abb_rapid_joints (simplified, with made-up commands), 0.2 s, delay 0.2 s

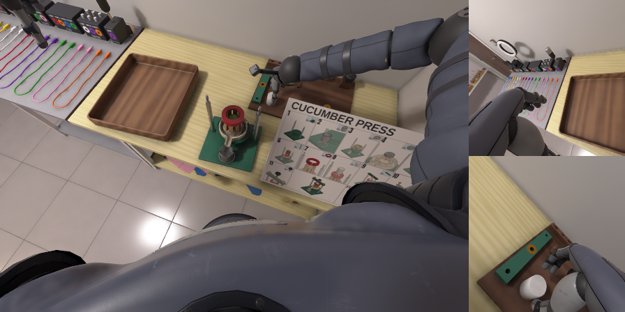R joints 88 44 -124 94 39 -51 99, 594 -272 78, 0 0 -100, 95 -31 0, 50, tips 15 14 125, 24 79 126, 6 79 125, -10 40 66, -22 39 59. L joints 96 55 -69 108 67 -98 62, 552 269 430, 1 0 -100, -97 -26 -1, 96, tips 15 12 123, 21 -106 124, 4 -106 125, -13 -107 122, -28 -104 102. Torso joints 770. Base. Head -12 66. Camera 108 -12 658, 40 -8 -91, -21 -98 0
T_ROB_R: MoveAbsJ [88.5,43.8,-124.2,94.2,39.1,-51.2,99.3], v10, fine, tool0;
T_ROB_R: g_MoveTo 49.9;
T_ROB_R: Set_thumb [15.2,14.3,124.7];
T_ROB_R: Set_index [23.7,78.9,125.5];
T_ROB_R: Set_middle [6.3,79.5,125.2];
T_ROB_R: Set_ring [-9.9,39.9,65.7];
T_ROB_R: Set_little [-21.5,39.4,59.4];
T_ROB_L: MoveAbsJ [95.8,54.6,-68.8,108.3,66.5,-98.1,62.0], v10, fine, tool0;
T_ROB_L: g_MoveTo 96.0;
T_ROB_L: Set_thumb [15.1,12.0,123.1];
T_ROB_L: Set_index [21.1,-105.7,124.2];
T_ROB_L: Set_middle [4.0,-106.2,125.3];
T_ROB_L: Set_ring [-12.5,-106.9,121.5];
T_ROB_L: Set_little [-28.1,-104.4,102.2];
Set_torso [770.0];
Set_base [0.0,0.0,0.0];
Set_head [-12.0,66.1];

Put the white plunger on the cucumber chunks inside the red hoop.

T_ROB_R: MoveAbsJ [87.3,43.6,-124.1,93.5,38.1,-50.4,99.5], v40, fine, tool0;
T_ROB_R: g_MoveTo 50.0;
T_ROB_R: Set_index [23.7,78.2,125.5];
T_ROB_R: Set_middle [6.4,79.0,125.2];
T_ROB_R: Set_ring [-9.9,39.5,65.1];
T_ROB_R: Set_little [-20.8,38.9,59.5];
T_ROB_L: MoveAbsJ [95.8,54.5,-68.8,108.3,66.5,-98.1,62.0], v10, fine, tool0;
